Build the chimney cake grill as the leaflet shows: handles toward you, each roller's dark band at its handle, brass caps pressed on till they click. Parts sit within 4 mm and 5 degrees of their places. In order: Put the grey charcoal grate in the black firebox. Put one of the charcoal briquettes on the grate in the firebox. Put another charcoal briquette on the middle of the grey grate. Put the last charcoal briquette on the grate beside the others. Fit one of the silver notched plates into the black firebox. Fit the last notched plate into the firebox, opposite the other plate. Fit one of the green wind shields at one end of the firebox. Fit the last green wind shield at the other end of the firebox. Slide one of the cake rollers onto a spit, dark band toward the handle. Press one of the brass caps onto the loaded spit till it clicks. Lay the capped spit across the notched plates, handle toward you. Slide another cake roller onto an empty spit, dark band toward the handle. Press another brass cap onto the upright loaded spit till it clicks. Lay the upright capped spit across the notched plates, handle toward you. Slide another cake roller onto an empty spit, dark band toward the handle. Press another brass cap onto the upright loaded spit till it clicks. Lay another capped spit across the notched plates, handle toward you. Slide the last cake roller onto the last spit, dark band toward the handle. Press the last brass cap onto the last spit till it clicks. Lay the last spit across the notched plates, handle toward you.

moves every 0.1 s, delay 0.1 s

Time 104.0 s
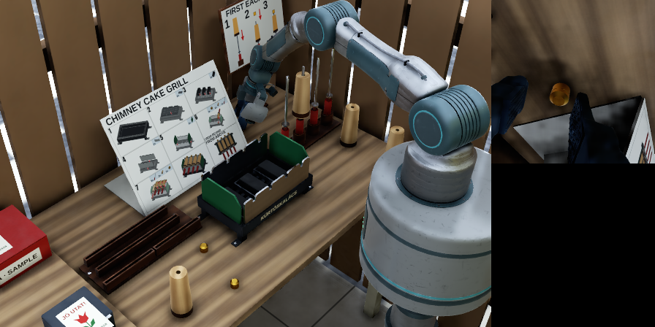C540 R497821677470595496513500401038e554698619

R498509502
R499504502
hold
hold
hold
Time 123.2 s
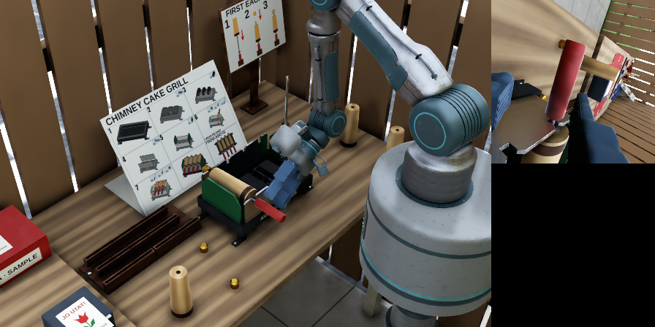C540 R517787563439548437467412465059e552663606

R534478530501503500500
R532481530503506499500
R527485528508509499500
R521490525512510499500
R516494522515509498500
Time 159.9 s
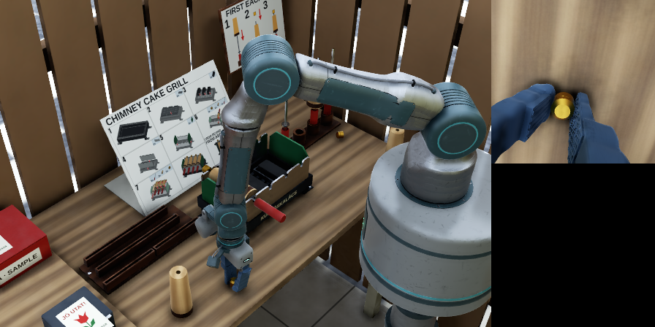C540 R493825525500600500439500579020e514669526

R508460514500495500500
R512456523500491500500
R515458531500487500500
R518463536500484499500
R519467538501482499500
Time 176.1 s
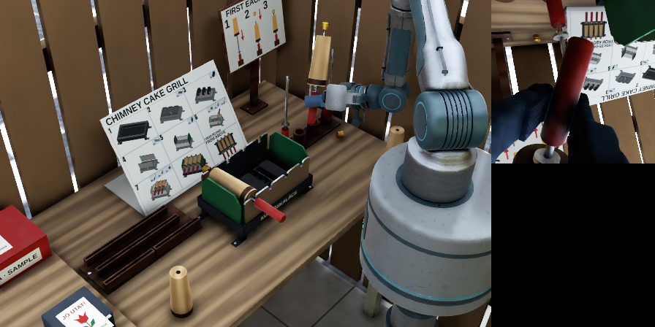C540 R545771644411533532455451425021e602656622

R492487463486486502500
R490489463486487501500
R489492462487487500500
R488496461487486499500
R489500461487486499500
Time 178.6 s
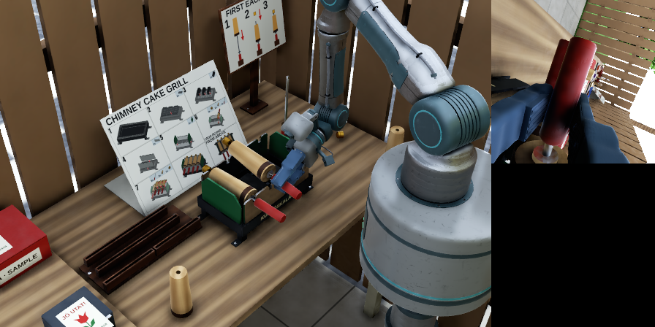C540 R521783568442533425481406472021e560667614

R500513498508495489500
R501515498511497488500
R501515499512499489500
R501513499510500493500
R501511500507500497500
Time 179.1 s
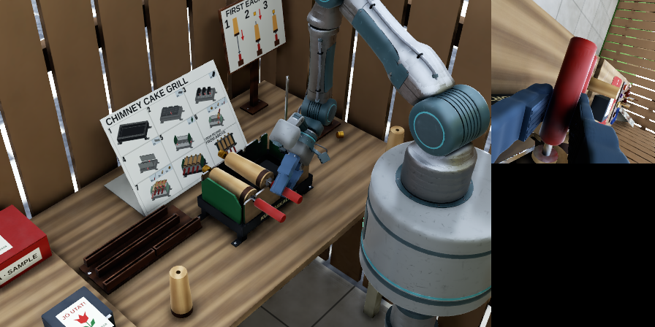C540 R521790567456554428465416458022e554661607

R501510499503500498500
R501509499
R501506499
R501502499
hold
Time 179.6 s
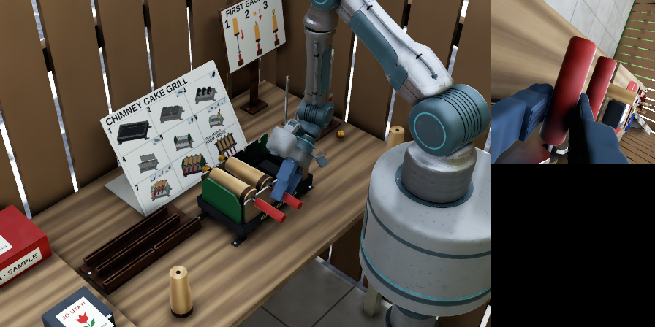C540 R521795567458560431462420454021e552662606

hold
R500501499499500500518
hold
hold
R501501499
R503498501
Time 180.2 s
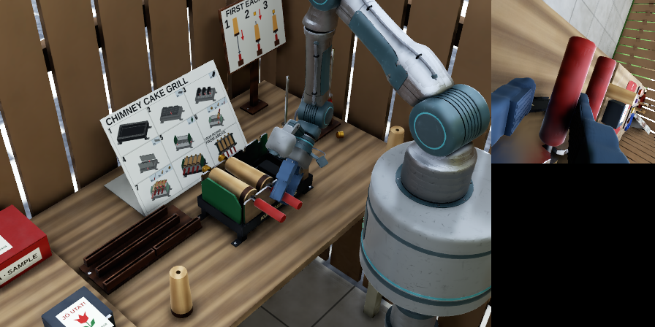C540 R521795567458559431461420455040e552663606

R506493503
R510488507
R514486510
R519486515502503500500
R524487520504509500500
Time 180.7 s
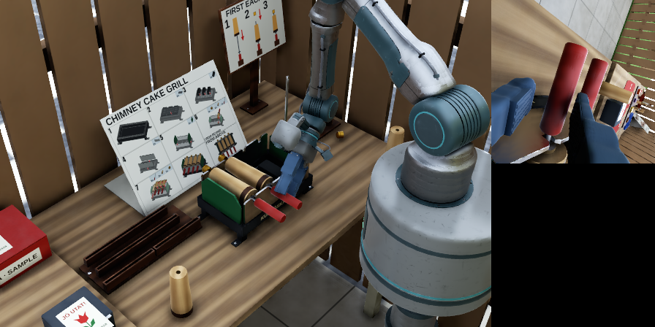C540 R526789571458559431461420455039e560656608

R526494522507513499500
R526505521511514498500
R526514520514511496500
R527518520515509493500
R528519520516506491500
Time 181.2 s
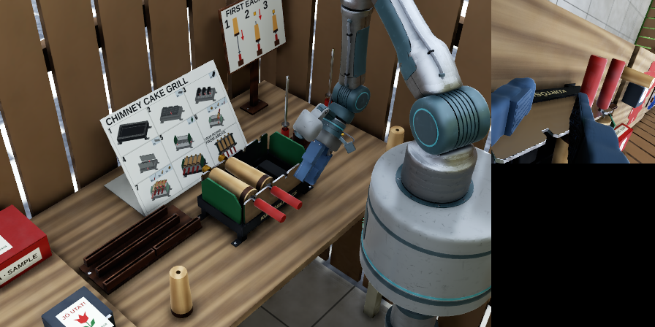C540 R538789581448570451450428452039e573650611

R530517520516504490500
R532512520516502489500
R532506521516501488500
R532502522515500486500
R532498523514499485500
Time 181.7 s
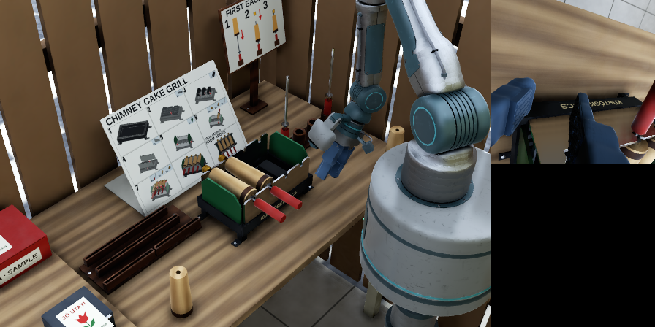C540 R554796592459588477435454439040e580645610

R534495524513498485500
R535493526513497484500
R537491528511498483500
R538489529508499482500
R537489529505500483500
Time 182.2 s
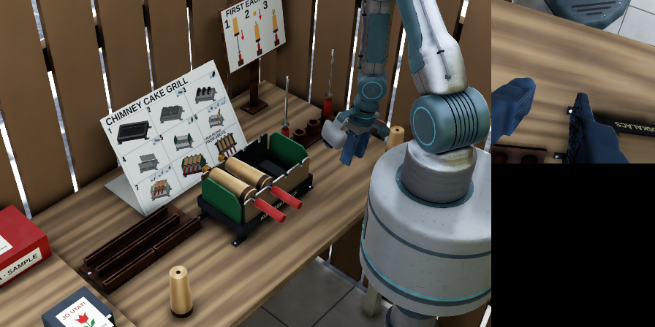C540 R573794606486599497429488430040e583635603

R530491525502502486500
R525492521499503490500
R523492520498504491500
R529491524495506492500
R536490530493509493500
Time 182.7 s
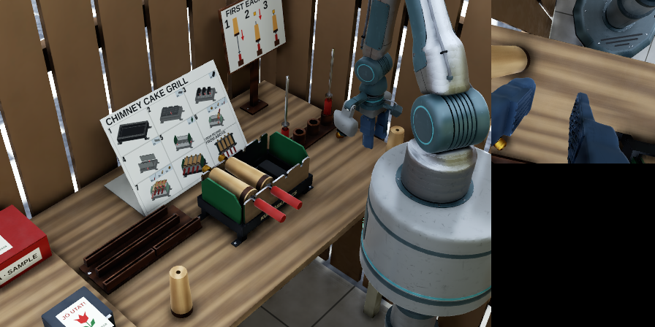C540 R590789618509600499426506433040e589632601

R537491531493511497500
R532494528496511499500
R522500519499508500500
R511505510
R503506503501501499500
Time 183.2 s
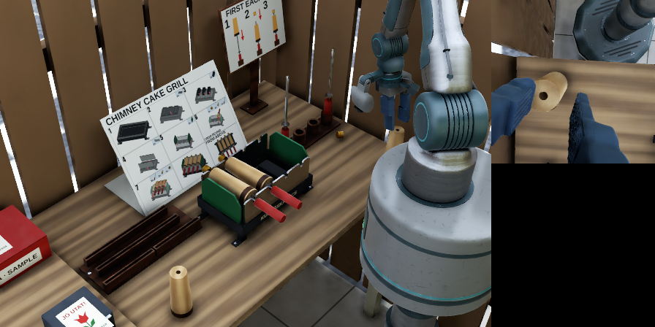C540 R606785632512598487416503446040e601634605

hold
hold
hold
R501501499500500500520
hold
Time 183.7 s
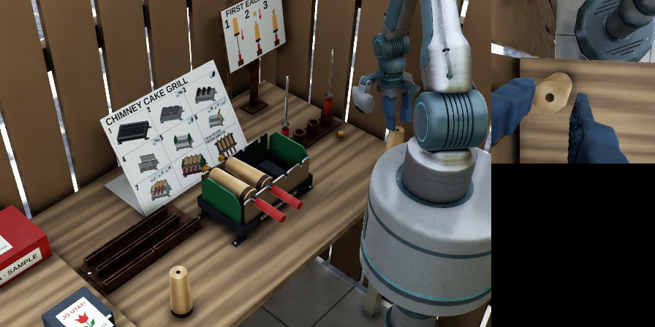C540 R607787633513598488415504447040e602635607

hold
R500500499
R500503499
R500511499
R500520499
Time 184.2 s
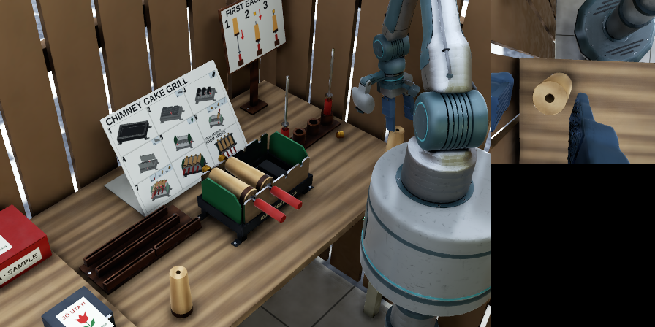C540 R607788633513598487415504447060e602635607

R500526499
R500528499501500500500
R501524499
R501518500
R504510501
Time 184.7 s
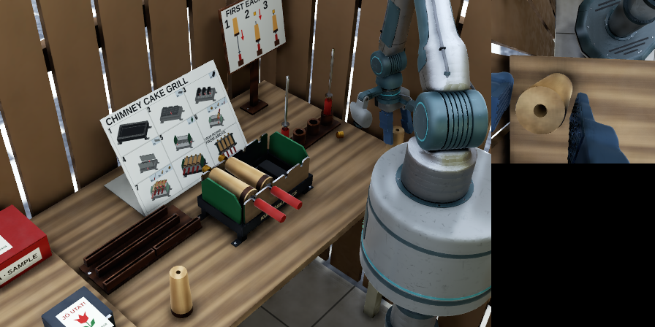C540 R607800633513598488415505447060e601645615

R505505502
hold
hold
hold
R500500499500500500460
R501500499500500500460
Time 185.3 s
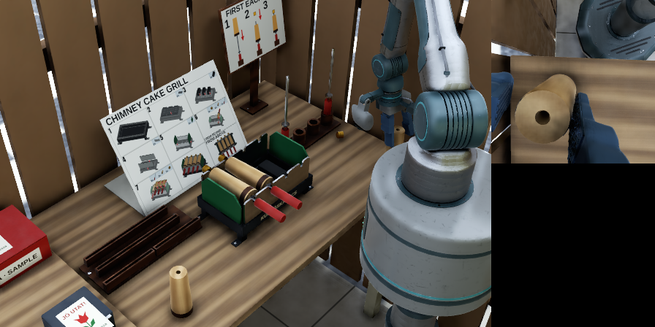C540 R608802634513598488415505447060e602647617

R501500499500500500460
R500501499500500500460
R500501499500500500490
R500501499500500500490
R500497499500500500490
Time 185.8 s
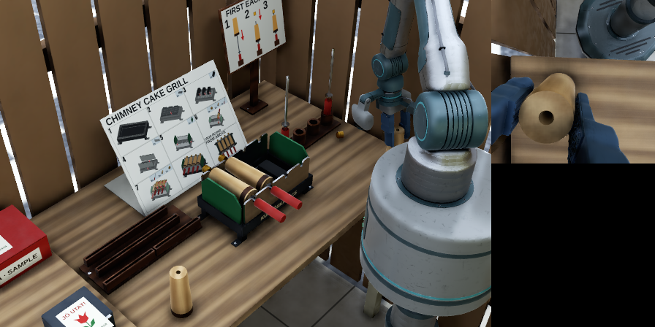C540 R609802634513598488415504447041e602647617

R499488499
R495476498501498500500
R487464498500494501500
R478458498500489501500
R471459498499485501500
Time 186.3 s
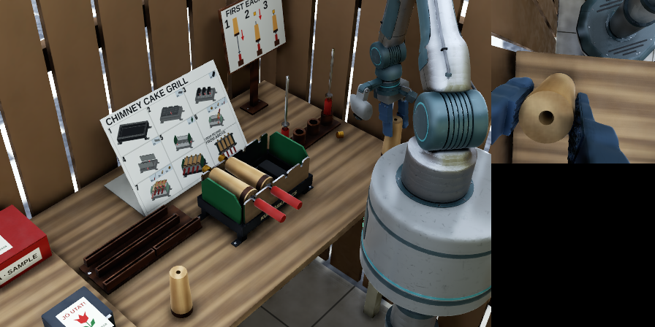C540 R603788634513599489420504440041e599636607

R467463498499483501500
R465465499499483501500
R464466499499482501500
R463466500499482501500
R464465502499482501500
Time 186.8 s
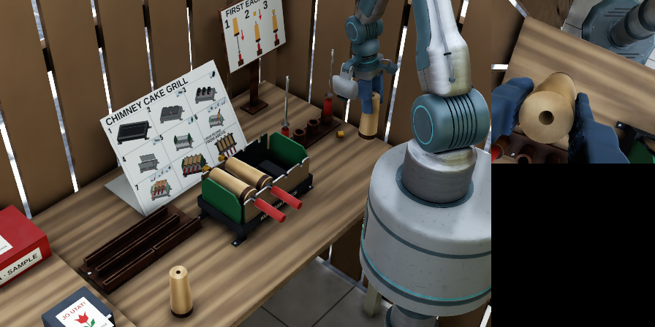C540 R586771634515599492441502419041e591626595

R466463503499482501500
R468462504499483501500
R470462505499483501500
R470462507499482501500
R471461508499482500500
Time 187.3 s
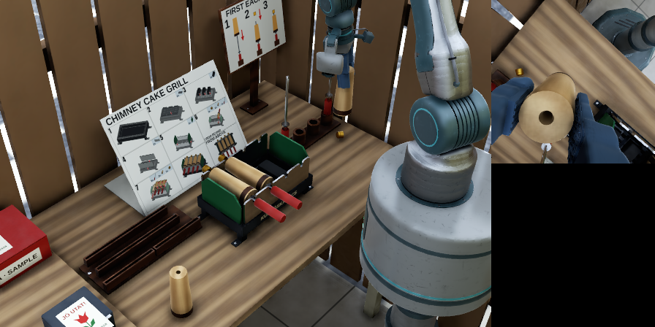C540 R568750637516599495470500405041e586619582

R470461509499483500500
R469463510498483500500
R467466510498482500500
R463471511499482500500
R460477511500484500500
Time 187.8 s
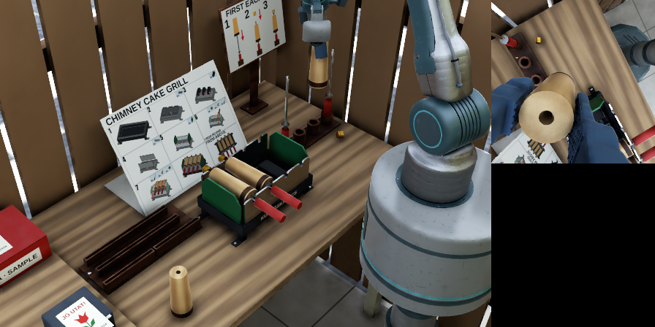C540 R551730643517598497503497400041e583617576

R460486510500488500500
R465494508500493501500
R478502504500497501500
R491505501
R498503500
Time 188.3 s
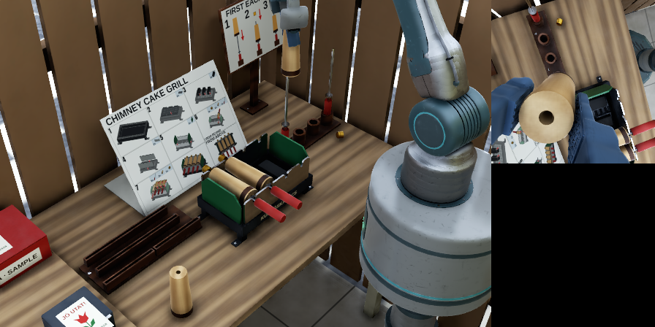C540 R534726647518598499519496402041e574621579

hold
hold
R500504498502500501500
R500508497503500503500
R500511497
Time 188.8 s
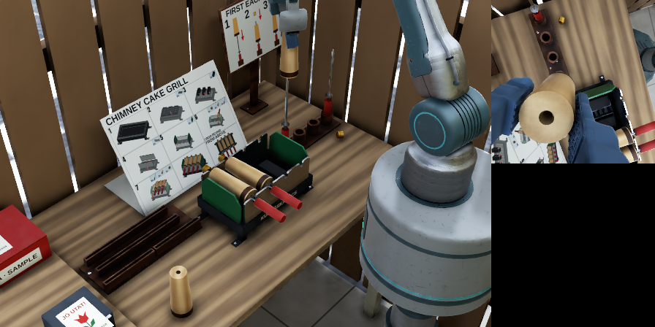C540 R534728647517599501519498402041e574621579

R501514498
R500523499
R501535498
R502553499
R503562500
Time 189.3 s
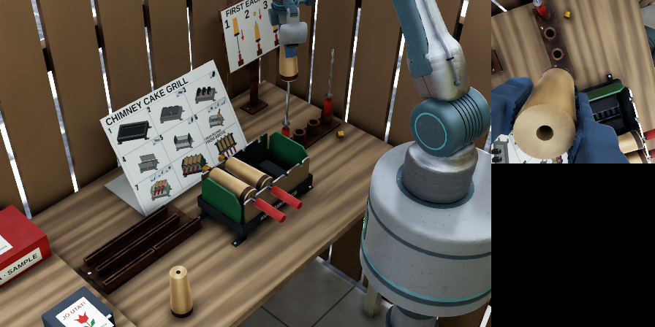C540 R533738647514599503519500402042e573622580

R501554500
R501549498
R501544499
R501538499
R501527499
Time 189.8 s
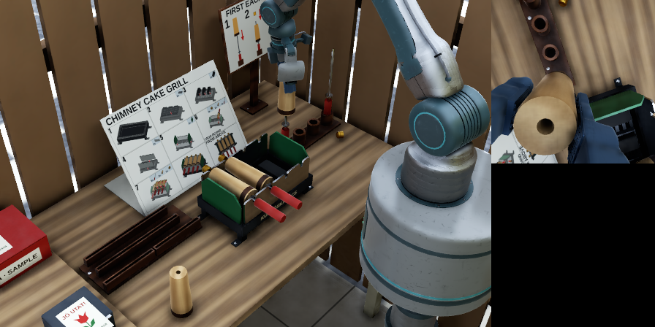C540 R533765647515599501519499402042e565634591

R501517498
R501507498
R500502499
hold
hold
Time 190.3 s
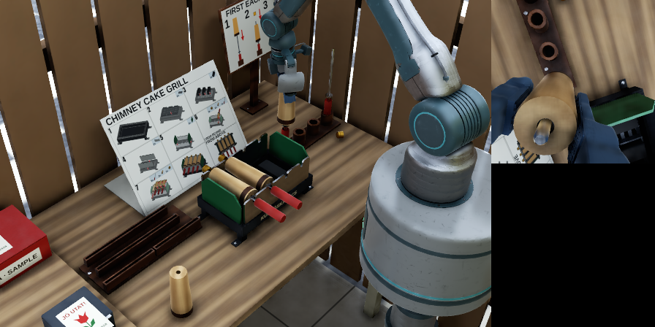C540 R534772647515599502519499402042e562638594

R501491499
R501481499
R500475499
R500475499
R500474499
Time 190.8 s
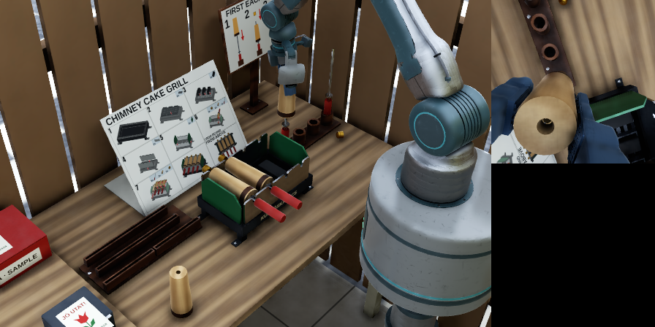C540 R533763647515599502519499402042e565634591

R501474499
R501473499
R501473499
R501474498
R501474499
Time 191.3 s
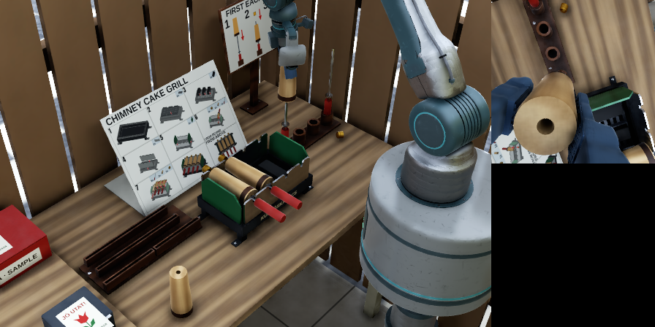C540 R534750647515599502519499402042e568628586

R500474499
R500473499
R501474498
R501475499
R501478500
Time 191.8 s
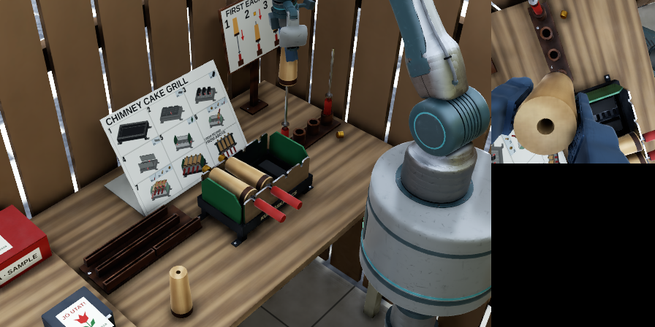C540 R534735647515599502519499402042e573623580

R500482500
R501491499499500500500
hold
R501500499
hold
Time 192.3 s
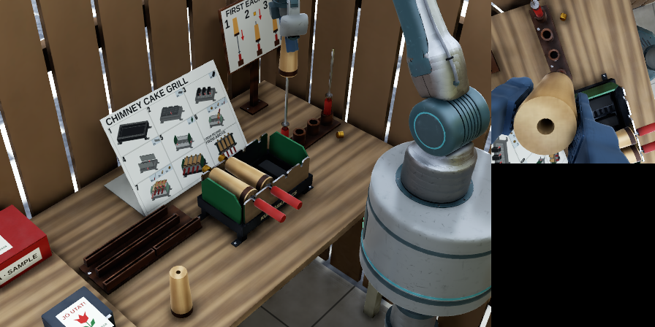C540 R534730647515599501519498402042e574622580

hold
R500506499
R500511499500500499500
R501515499
R501516499
R501525499
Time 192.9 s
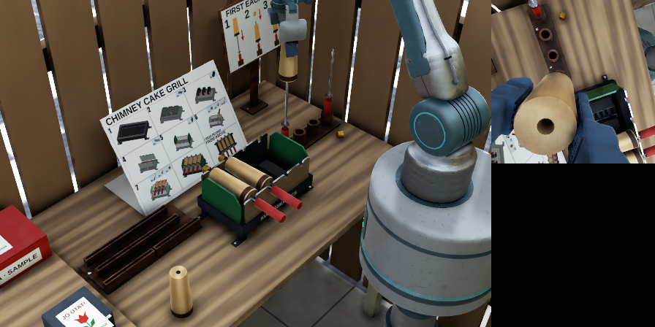C540 R533735647516599500519497402042e572623581

R501536499
R501544499
R500546499
R500547499
R501546498
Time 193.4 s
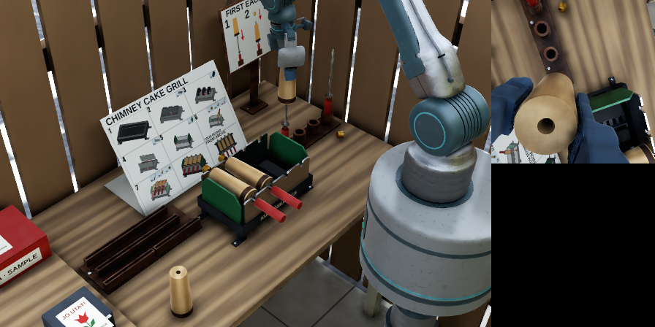C540 R533756647516599500519497402042e567630588

R501541499501500501500
R501535499
R501525499
R500515499
R500506499
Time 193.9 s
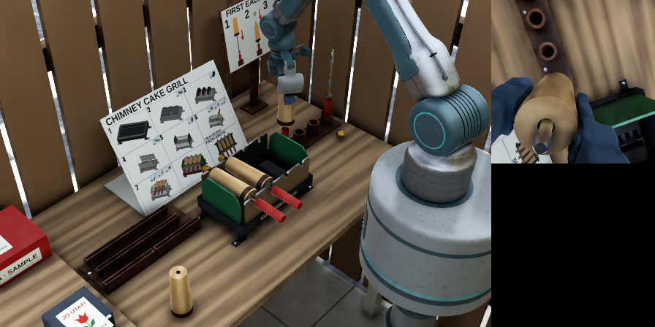C540 R534774647515599501519498402042e562640595

hold
hold
R501500499500500500514
hold
hold
hold
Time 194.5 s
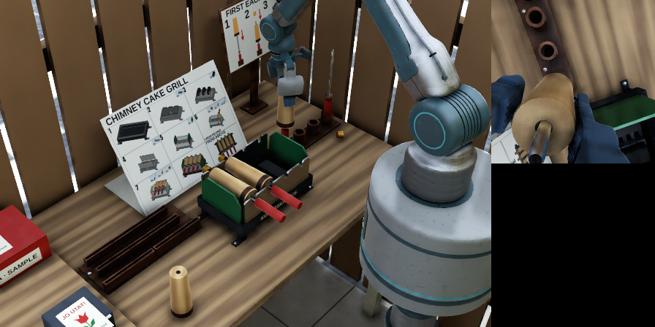C540 R534775647515599501519498402056e561641596

R500499498
R501490497
R501480496
R501473496
R502473497
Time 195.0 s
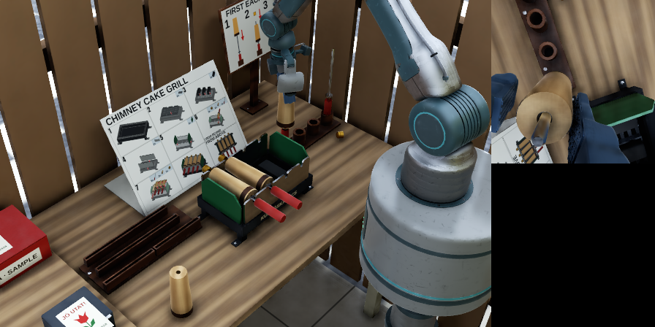C540 R534771647515599501519498402056e562638594

R508483500
R517497503500500499500
R529513505501500498500
R538523507501500497500
R543528509501500496500
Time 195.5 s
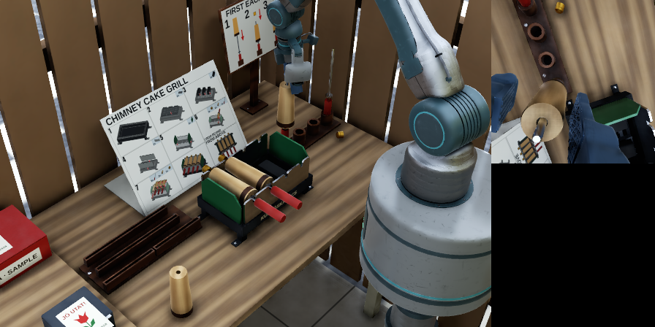C540 R540766648516599501519498402056e567634592

R544530512501501496500
R541531516502501496500
R537533520502500495500
R530537523502500495500
R525541523502501495500
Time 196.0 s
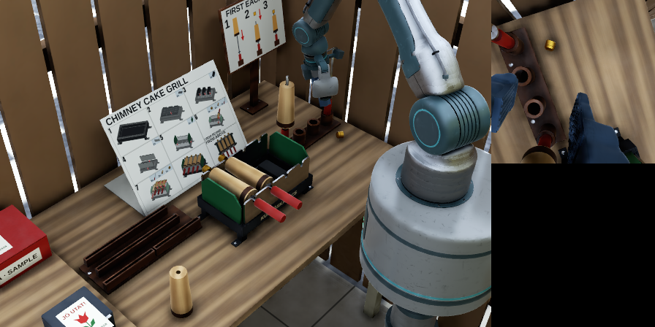C540 R564784656524597503518498402056e572645607

R522544522502501495500
R520544520503500496500
R518542518502500497500
R515537515502500498500
R511528509
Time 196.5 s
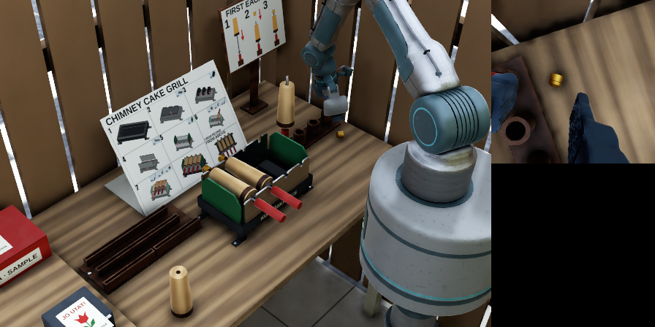C540 R574804666531595504517499401056e573662618

R506518503
R502509501
hold
hold
R500500499500500499500
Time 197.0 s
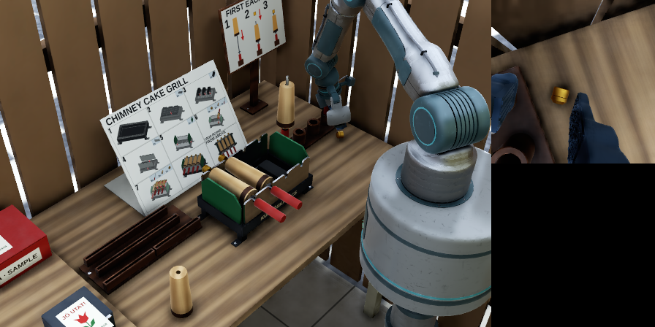C540 R577813669532595505517500401056e573670622

hold
hold
R503510499500500500482
R505520500
R506526500
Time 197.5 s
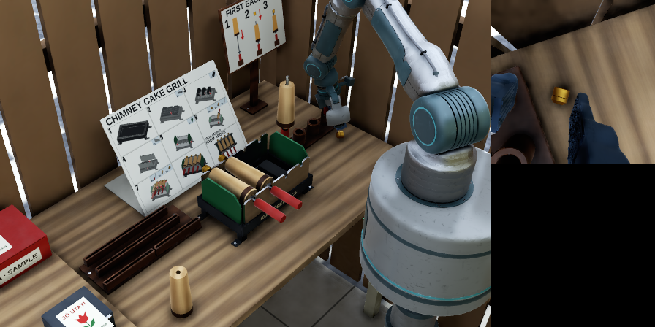C540 R577814669533594505517500401056e573671622

R505524501
R503518502501499501500
R501510504
R501504502
hold
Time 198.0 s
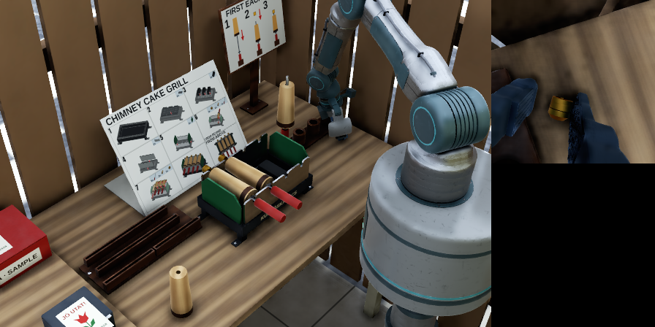C540 R579825671532595506518500402038e574680625

R500500499
hold
hold
hold
R500500499500500500462
hold
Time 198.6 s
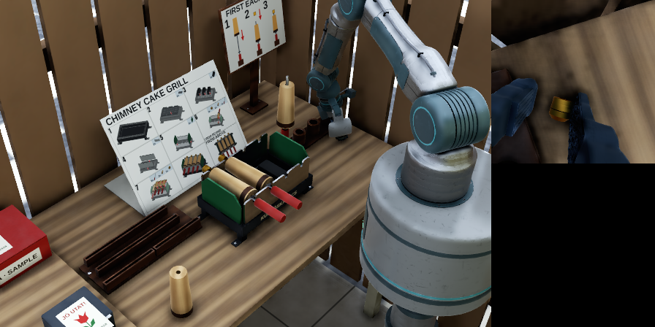C540 R579825671532595506518500402038e574680625

hold
hold
hold
hold
R501495499
